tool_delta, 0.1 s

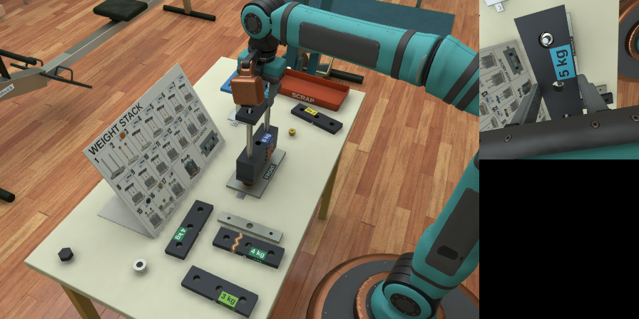R 49 638 866, -2 100 0, 90 2 -43, 54. Base. Camera 914, 0 71 71, 100 0 0

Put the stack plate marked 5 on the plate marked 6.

R500502532505501500494 B500500500
